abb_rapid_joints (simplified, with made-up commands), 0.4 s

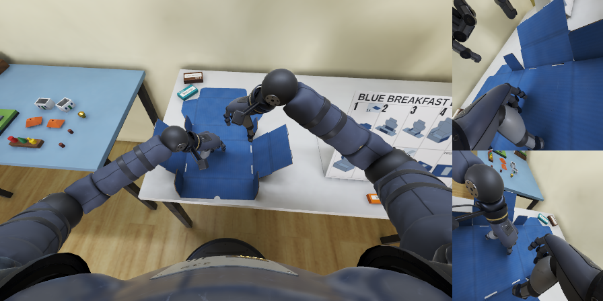R joints 48 29 -53 114 48 -86 22, 483 -49 166, -8 -7 -99, 74 67 -10, 55, tips 15 -1 124, 15 94 125, 6 44 74, -10 40 66, -21 39 60. L joints 31 30 -56 103 40 -58 4, 477 40 15, 1 -1 -100, -62 78 -1, 61, tips 15 6 123, 16 -97 126, 6 -44 74, -10 -41 66, -22 -39 59. Torso joints 719. Base. Head -1 58. Camera 118 -2 636, 53 -1 -85, -2 -100 0
T_ROB_R: MoveAbsJ [48.2,29.0,-52.7,113.6,48.1,-85.5,21.7], v10, fine, tool0;
T_ROB_R: g_MoveTo 55.0;
T_ROB_R: Set_thumb [15.4,-1.2,124.0];
T_ROB_R: Set_index [15.2,94.2,125.2];
T_ROB_R: Set_middle [5.6,43.5,73.9];
T_ROB_R: Set_ring [-9.9,40.1,65.8];
T_ROB_R: Set_little [-21.5,39.1,60.0];
T_ROB_L: MoveAbsJ [31.2,30.2,-56.1,102.6,40.1,-57.8,3.6], v10, fine, tool0;
T_ROB_L: g_MoveTo 61.3;
T_ROB_L: Set_thumb [15.4,6.3,123.2];
T_ROB_L: Set_index [15.7,-96.6,125.8];
T_ROB_L: Set_middle [6.2,-43.6,74.4];
T_ROB_L: Set_ring [-9.8,-40.7,65.6];
T_ROB_L: Set_little [-21.6,-39.0,59.2];
Set_torso [719.4];
Set_base [0.0,0.0,0.0];
Set_head [-1.2,58.3];

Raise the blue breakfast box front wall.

T_ROB_R: MoveAbsJ [48.3,32.4,-48.7,102.3,63.5,-76.1,-1.0], v150, fine, tool0;
T_ROB_R: g_MoveTo 45.8;
T_ROB_R: Set_thumb [15.4,5.8,121.0];
T_ROB_R: Set_index [15.2,88.2,122.2];
T_ROB_R: Set_middle [5.6,43.5,73.8];
T_ROB_R: Set_ring [-9.9,40.2,65.6];
T_ROB_R: Set_little [-20.4,39.1,59.3];
T_ROB_L: MoveAbsJ [36.8,31.4,-56.3,105.7,46.6,-65.7,0.5], v100, fine, tool0;
T_ROB_L: g_MoveTo 58.1;
T_ROB_L: Set_thumb [14.6,6.6,124.2];
T_ROB_L: Set_index [16.1,-94.4,126.6];
T_ROB_L: Set_middle [6.2,-43.6,73.8];
T_ROB_L: Set_ring [-9.8,-40.7,65.3];
T_ROB_L: Set_little [-21.3,-39.0,59.2];
